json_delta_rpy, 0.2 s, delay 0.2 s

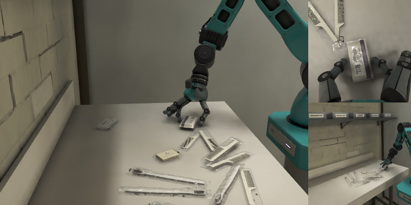R 434 -19 15, 27 43 -86, 86 -52 1, 58, tips 0 -37 121, 19 86 109, 0 35 123, -19 86 109. Camera 628 964 416, -7 -94 -32, -100 8 0

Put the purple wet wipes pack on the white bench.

{"arm": {"grip": 0.44, "thumb": {"thumb_x": 0.0, "thumb_y": 8.0, "thumb_z": -0.4}, "middle": {"middle_x": 0.0, "middle_y": -7.0, "middle_z": 0.0}}}
